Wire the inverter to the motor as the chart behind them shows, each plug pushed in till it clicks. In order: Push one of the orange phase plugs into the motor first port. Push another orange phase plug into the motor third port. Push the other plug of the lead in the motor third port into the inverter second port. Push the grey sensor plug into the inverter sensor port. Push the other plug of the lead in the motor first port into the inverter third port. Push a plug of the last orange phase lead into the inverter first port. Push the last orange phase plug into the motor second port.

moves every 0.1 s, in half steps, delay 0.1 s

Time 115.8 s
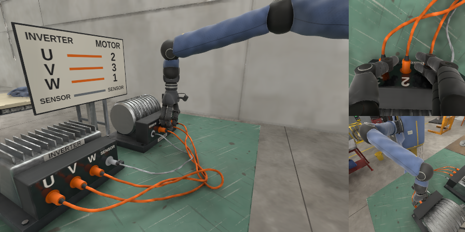C518 R496577457500600499454499411041t500468676i515531678m485531678e596459421

R556418469515500512500
R572422461522500517500e636452520
R581430456526500522500e648460517
R582432453527500523500
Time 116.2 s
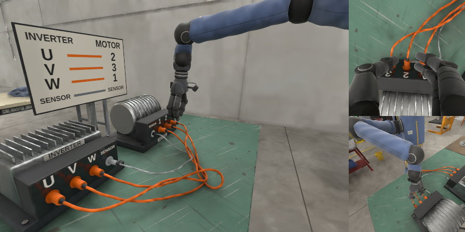C518 R507561452492599510454506411041t500468676i515531678m485531678e617448424

R578434455526500522500
R569436459523500518500
R560442464520500516500
R547454473516500514500e578496493
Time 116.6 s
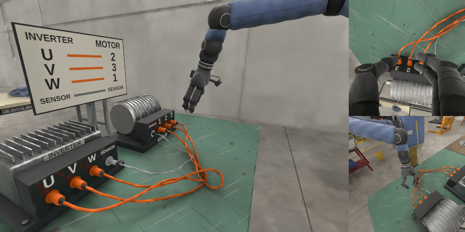C518 R522548443477593529452515413041t500468676i515531678m485531678e647443425

R535468480511500510500
R516482488
hold
hold
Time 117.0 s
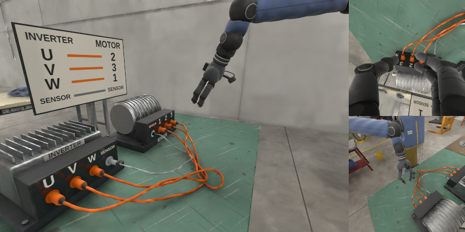C518 R530541439470588537451519415041t500468676i515531678m485531678e659442424

R501498497502500499500
hold
hold
hold
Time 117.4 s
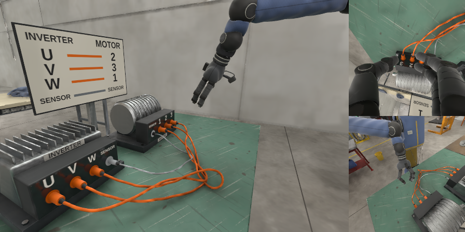C518 R530541439470588537451520415041t500468676i515531678m485531678e659442424

hold
R498498497
R496498498
hold
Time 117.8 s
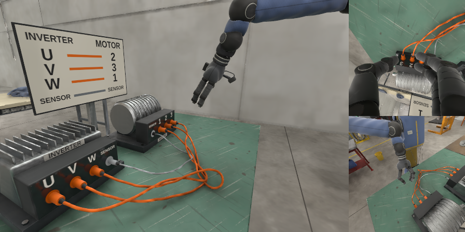C518 R530541439470588537451520415041t500468676i515531678m485531678e659442424

hold
R500496496
hold
hold
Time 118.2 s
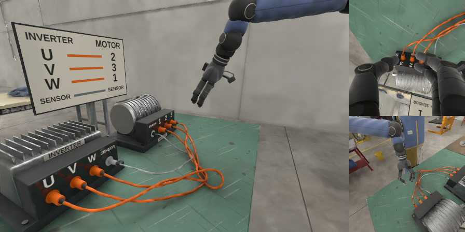C518 R529541439470588537451520415041t500468676i515531678m485531678e658442424

hold
hold
hold
hold
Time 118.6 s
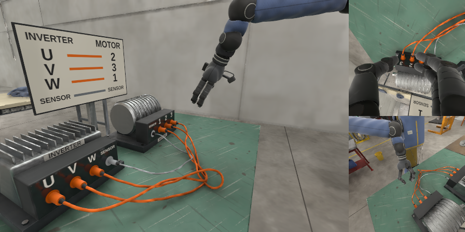C518 R529541439470588537451520415041t500468676i515531678m485531678e658442424

done
